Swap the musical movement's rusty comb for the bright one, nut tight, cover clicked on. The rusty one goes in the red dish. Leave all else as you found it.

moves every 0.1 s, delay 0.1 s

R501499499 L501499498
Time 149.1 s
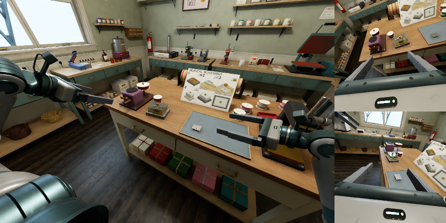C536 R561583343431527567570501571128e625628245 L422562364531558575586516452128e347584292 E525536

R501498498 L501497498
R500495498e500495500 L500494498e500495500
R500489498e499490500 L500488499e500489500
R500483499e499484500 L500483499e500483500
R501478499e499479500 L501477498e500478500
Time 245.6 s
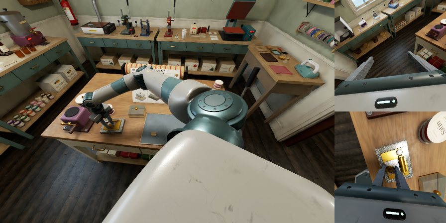C551 R392680359500600500531500595033e472584372 L354556169429558538556516581128e418578087 E441551

R501499500500428500500
R502499500500428500500
R502499500500428500500
R502499500500428500500
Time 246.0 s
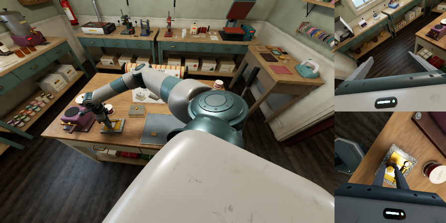C551 R392680359500600500449500586033e471582372 L354556169429558538556516581128e419578087 E441551

R501499500500428500500
R501499500500428500500
R501499500500428500500
R502499500500428500500
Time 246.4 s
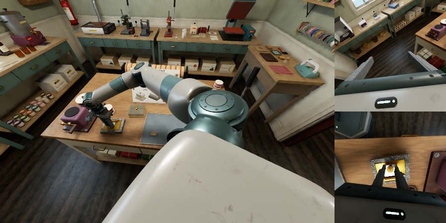C551 R392680359500600500402500519033e470580372 L354556169429558538556516581128e419578087 E441551

R502499500499428500500
R502499500500428500500e495494499
R501499501500428500500
R501499501500429500500
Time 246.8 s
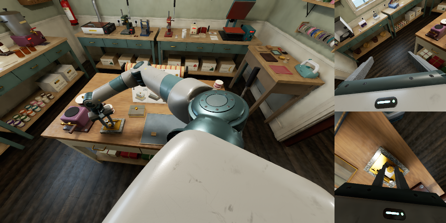C551 R392680359500600500421500439033e470579372 L354556169429558538556516581128e419578087 E441551

R501499500500447500500
R502499500500471500483
R502499500500508500500
R502499501500540500500
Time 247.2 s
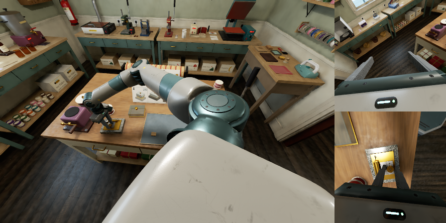C551 R392680359500600500476500403033e469577372 L354556169429558538556516581128e419578087 E441551

R502500500500561500500
R501500500500569500500
R501500501500572500500
R501500501500572500500
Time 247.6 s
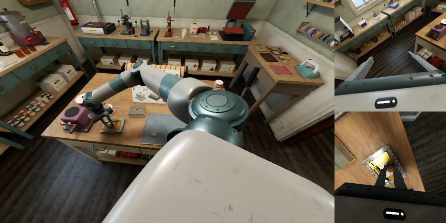C551 R392680359500600500428500431023e470579372 L354556169429558538556516581128e419578087 E441551

R501500501500572500500e500502499
R501500501500572500490
R501500501500572500500
R501500501500572500500
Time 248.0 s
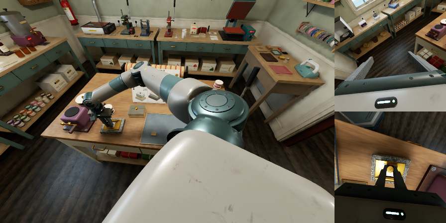C551 R392679359500600500400500509022e470579372 L354556169429558538556516581128e418578087 E441551

R502500501500573500500
R502500501500573500500
R502499501500572500500
R502500501500572500500
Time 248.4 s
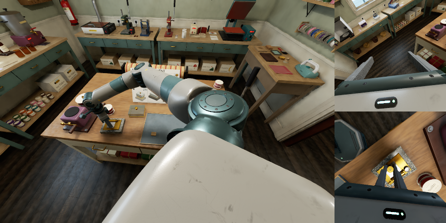C551 R392679359500600500441500581022e471581372 L354556169429558538556516581128e418578087 E441551

R502500501500572500500
R502500500500572500500
R502500500500572500500e500505498
R502500500500572500500
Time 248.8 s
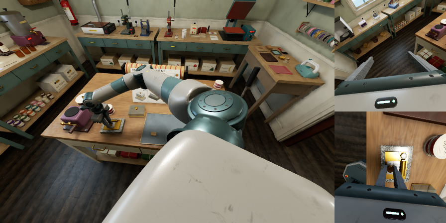C551 R392679359500600500522500598022e472583372 L354556169429558538556516581128e418578087 E441551

R502500500500573500500
R502500500500573500500
R502500500500572500500
R502500500500572500500
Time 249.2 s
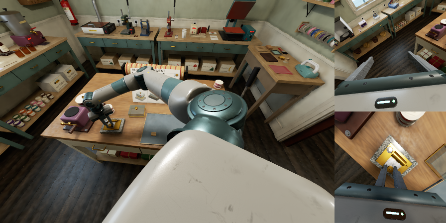C551 R392679359500600500588500548022e473585371 L354556169429558538556516581128e418578087 E441551

R502499500500572500500
R501499500500572500500e500506497
R501500500500572500500
R501500500500558500500
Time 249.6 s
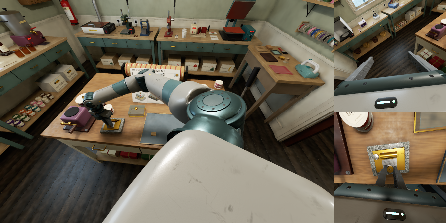C551 R392679359500600500594500466022e474588371 L354556169429559538556516581128e419578087 E441551

R501499500500535500500
hold
hold
hold
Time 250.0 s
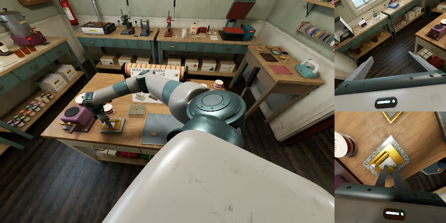C551 R392680359500600500565500424022e474589370 L354556169429558538556516581128e418578087 E441551

R501499500500496500514
R501499500500476500511
R501500500500454500500
R502500500500437500500
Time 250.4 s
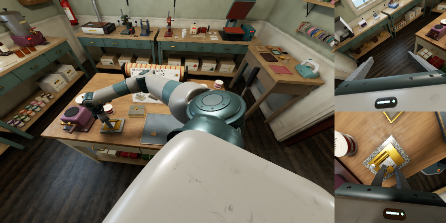C551 R392679359500600500570500428034e473589370 L354556169429558538556516581128e418578087 E441551

R502499500500430500500
R502498500499428500500
R501499501499428500500
R501499501500428501500
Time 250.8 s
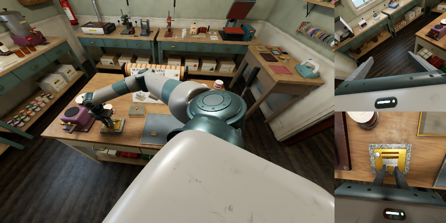C551 R392680359500600500600500498033e473587371 L354556169429558538556516581128e418578087 E441551

R501500500500428501500e496491501
R502499500500428501500
R502499501500428500500
R502499500500428500500
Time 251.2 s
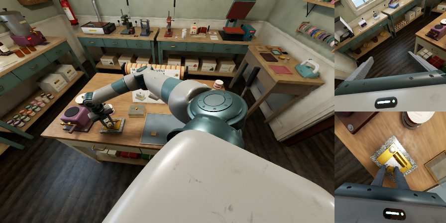C551 R392680359500600500568500573033e472584372 L354556169429558538556516581128e418578087 E441551

R501499500500427500500
R501499500500427500500
R501499500500428500500
R501499500500428500500
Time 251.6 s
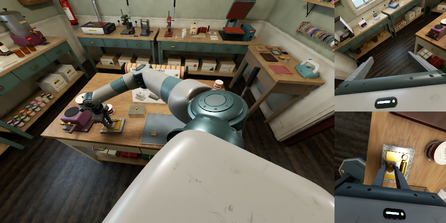C551 R392680359500600500489500599033e471582372 L354556169429558538556516581128e418578087 E441551

R502499500500428500500
R502499500500428500500
R501499501500428500500
R501499501500428500500
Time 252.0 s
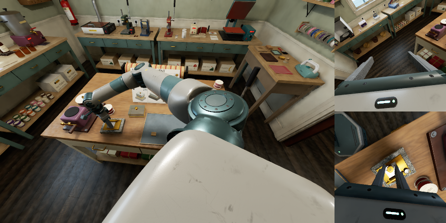C551 R392680359500600500425500566033e471581372 L354556169429558538556516581128e418578087 E441551

R501499500500428500500
R502499500500428500500e495494499
R502499500500428500500
R502499500500428500500
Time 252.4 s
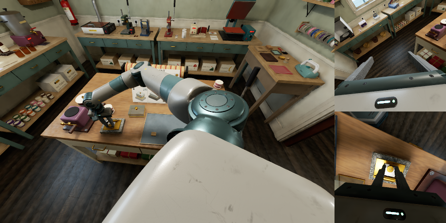C551 R392680359500600500403500477033e470579372 L354556169429558538556516581128e418578087 E441551

R501499500500427500500
R501499500500429500500
R501499501500447500500
R501499500500472500483
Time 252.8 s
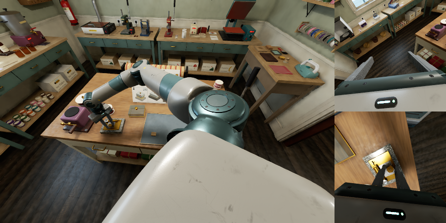C551 R392680359500600500454500411033e469578372 L354556169429558538556516581128e419578087 E441551

R502499500500508500500
R502499500500539500500
R502499500500561500500
R502499500500570500500
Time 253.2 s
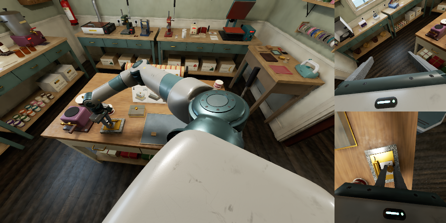C551 R392680359500600500461500408023e470578372 L354556169429559538556516581128e419578087 E441551

R502499500499572500500e500503499
R502499500499572500490
R502499500499572500500
R502499500500572500500
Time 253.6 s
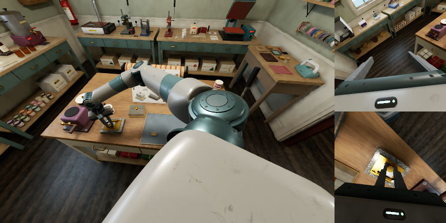C551 R392680359500600500410500457023e470579372 L354556169429558538556516581128e419578087 E441551

R501499500500572500500
R501499500500572500500
R501499500500572500500
R501499500500572500500
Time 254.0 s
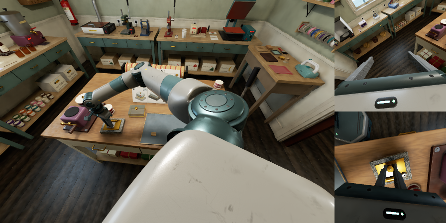C551 R392680359500600500413500549023e471581372 L354556169429558538556516581128e419578087 E441551

R501499500500573500500e500504498
R501499500500573500500
R501499500500572501500
R501499500500572501500
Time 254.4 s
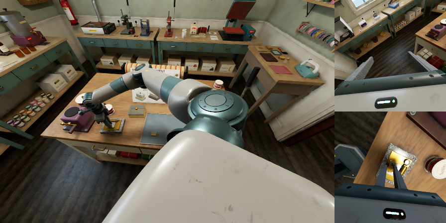C551 R392680359500600500480500598023e471582372 L354556169429558538556516581128e418578087 E441551

R501499500500572501500
R501499501500572500500
R501499501500572500500e500505498
R501499501500572500500
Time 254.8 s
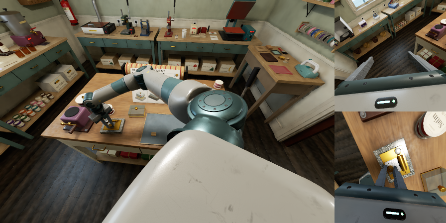C551 R392680359500600500560500580023e472585371 L354556169429559538556516581128e419578087 E441551

R501499501500573500500
R501499501500573500500
R501499501500572500500
R501499501500572500500
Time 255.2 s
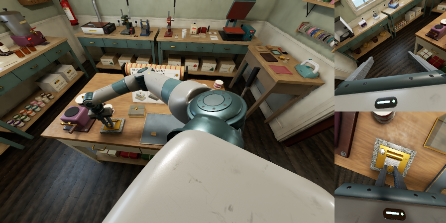C551 R392680359500600500600500507023e473587371 L354556169429558538556516581128e418578087 E441551

R501499501500572500500
R502499501500558500500
R502499501500535500500
hold
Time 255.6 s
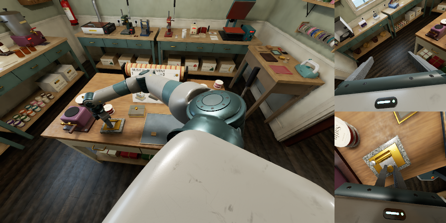C551 R392680359500600500574500432023e474590371 L354556169429558538556516581128e418578087 E441551

hold
hold
R502499501500496500515e496495500
R502499501500475500510e496494500
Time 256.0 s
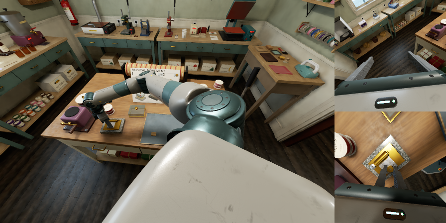C551 R392680359500600500565500424023e474590370 L354556169429558538556516581128e419578087 E441551

R501499500500452500500
R502500499500435500500
R501499499500428500500
R501499500500427500500
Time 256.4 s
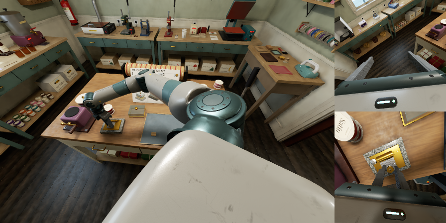C551 R392680359500600500591500458033e473588371 L354556169429558538556516581128e419578087 E441551

R501499500500428500500
R502500500500429500500
R502499500500430500500
R501499500500430500500
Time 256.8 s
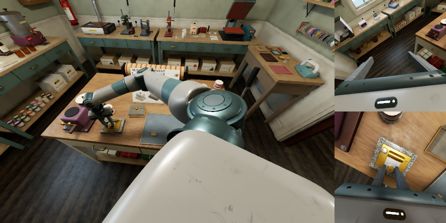C551 R392680359500600500591500541033e472586371 L354556169429558538556516581128e419578087 E441551

R501499500500430501500
R501499500499429501500
R502499501500429500500e497491501
R502499501500429500500
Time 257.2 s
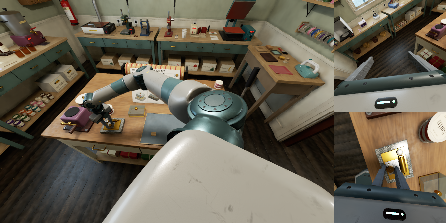C551 R392680359500600500532500595033e472584372 L354556169429558538556516581128e419578087 E441551

R501499500500430500500
R501499500500430500500
R501499500500430500500
R501499500500429500500
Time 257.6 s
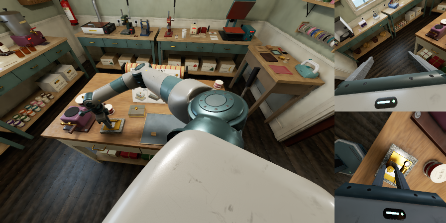C551 R392680359500600500452500587033e471581372 L354556169429558538556516581128e419578087 E441551

R501499500500429500500
R502499500500430500500
R502499500500430500500
R502499500500430500500
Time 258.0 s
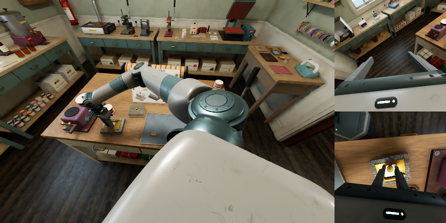C551 R392680359500600500403500523033e470580372 L354556169429558538556516581128e419578087 E441551

R502499500500429500500
R501499500500429500500
R501499501500429500500
R501499501500434500500
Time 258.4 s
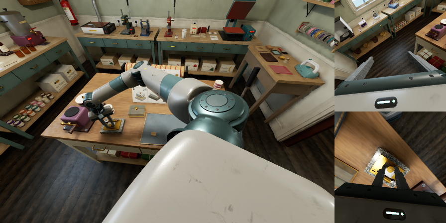C551 R392680359500600500417500444033e470579372 L354556169429558538556516581128e419578087 E441551

R501499501500453500500e497494499
R501499500500479500477
R502499500500515500500
R502499500500544500500
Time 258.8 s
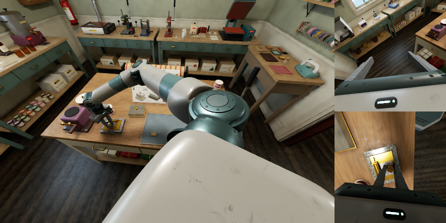C551 R392680359500600500464500407024e469577372 L354556169429558538556516581128e419578087 E441551

R502499500500562500500
R502499500500568500500
R502499500500570500500
R502499500500570500500
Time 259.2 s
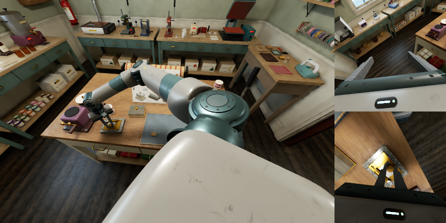C551 R392680359500600500418500443024e470578372 L354556169429559538556516581128e419578087 E441551

R502499500500571500500
R501499500500571500500
R501499500499571500500
R501499500499570500500e499504498
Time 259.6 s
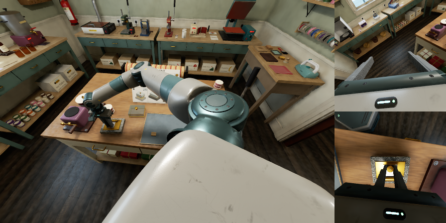C551 R392680359500600500402500522024e470580372 L354556169429558538556516581128e419578087 E441551

R501499500499570500500
R501499500500570500500
R501499500500571500500
R501499500500571500500
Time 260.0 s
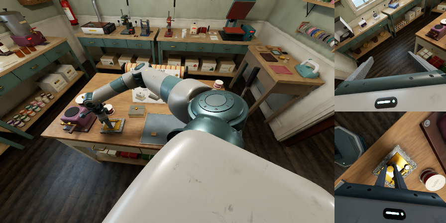C551 R392680359500600500450500587024e471582372 L354556169429558538556516581128e418578087 E441551

R501499500500571500500
R501499500500571500500
R501499500500570500500e500505498
R501499500500570500500
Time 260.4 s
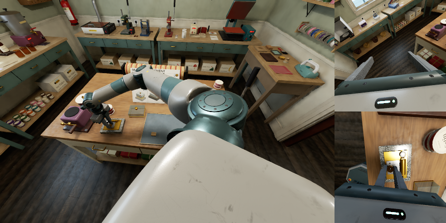C551 R392680359500600500531500595024e472584371 L354556169429559538556516581128e419578087 E441551

R501499501500570500500
R501499501500571500500
R501499501500571500500
R501499501500572500500
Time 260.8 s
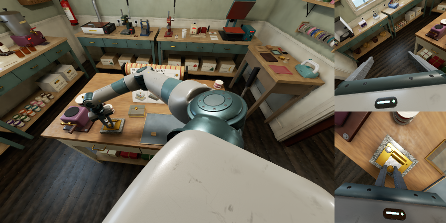C551 R392680359500600500591500542024e472586371 L354556169429558538556516581128e418578087 E441551

R501499501500573500500e501505498
R501499501500574500500
R501499500500571500500
R501499500500550500500
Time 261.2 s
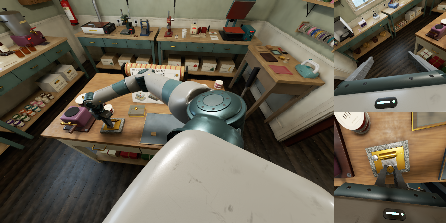C551 R392680359500600500591500459024e473588371 L354556169429558538556516581128e418578087 E441551

R501499500500527500500
hold
hold
hold
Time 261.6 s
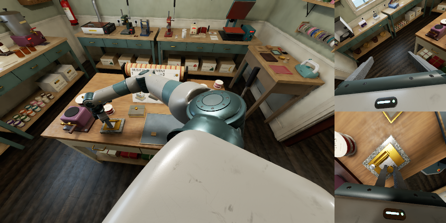C551 R392680359500600500566500425022e473589370 L354556169429558538556516581128e418578087 E441551

hold
R501499500500515500500
R501499500500526500500
R501499500500526500500
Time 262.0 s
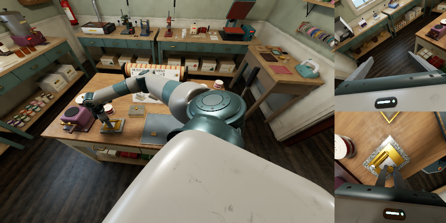C551 R392680359500600500560500420022e473589370 L354556169429558538556516581128e418578087 E441551

hold
hold
hold
hold
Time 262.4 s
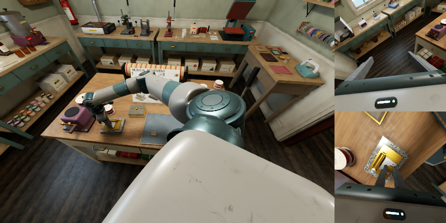C551 R392680359500600500545500411023e474590370 L354556169429558538556516581128e419578087 E441551

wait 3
R502499500
hold
hold
R502499500500479501514
R502499500500458501510
R502499500500440501500
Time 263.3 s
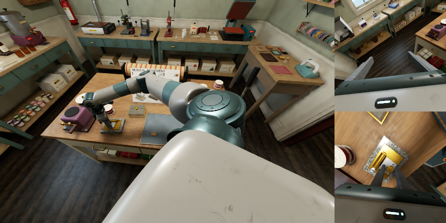C551 R392680359500600500555500416037e474590370 L354556169429558538556516581128e419578087 E441551

R501499501500436500500
R502500501500434500500
R501499500500434500500
R502499500500434500500e496490501
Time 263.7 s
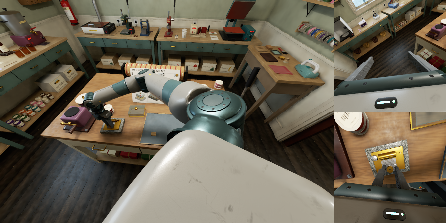C551 R392680359500600500597500476033e473588371 L354556169429558538556516581128e419578087 E441551

R501498500500438501500
R502499500500456500500
R501499500500480500477
R501499501500515500500
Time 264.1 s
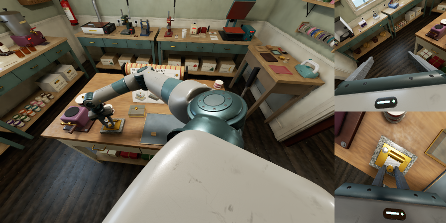C551 R392680359500600500592500540033e472585371 L354556169429558538556516581128e419578087 E441551

R502499501500544500500
R502499501500564500500
R502499500500571500500
R502500500500572500500
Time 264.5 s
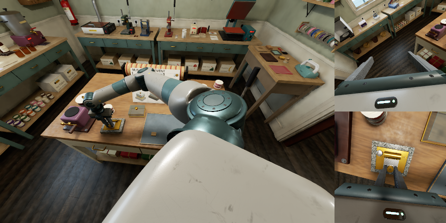C551 R392680359500600500600500493024e473586371 L354556169429559538556516581128e419578087 E441551

R502500500500571500500
R502500500500555500500
R502500500500533500500
hold
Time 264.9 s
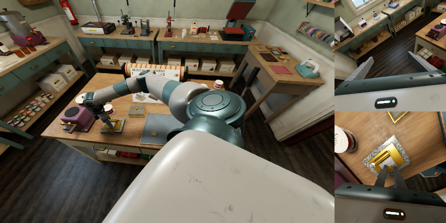C551 R392680359500600500568500427024e474590371 L354556169429558538556516581128e419578087 E441551

hold
hold
hold
R502500500500512500500
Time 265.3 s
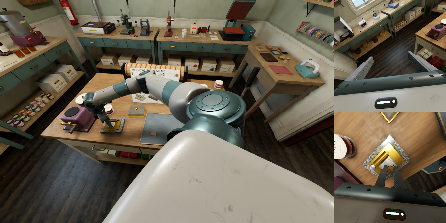C551 R392680359500600500563500423023e474590371 L354556169429558538556516581128e419578087 E441551

R502500500500523500500e498500499
R502500500500522500500
hold
R502499500499506500500
